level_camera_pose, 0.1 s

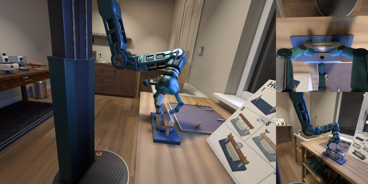R 131 236 520, -2 100 0, 55 1 83, 47, tips 0 -30 137, 26 15 136, -30 18 141. Base. Camera 309, 3 29 96, 100 -9 0
R533559380498600500555501583047t500500500i500500500m500500500 B500500500

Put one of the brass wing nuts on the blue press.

R533557380498600500555501583051t500497501i502501501m501499498
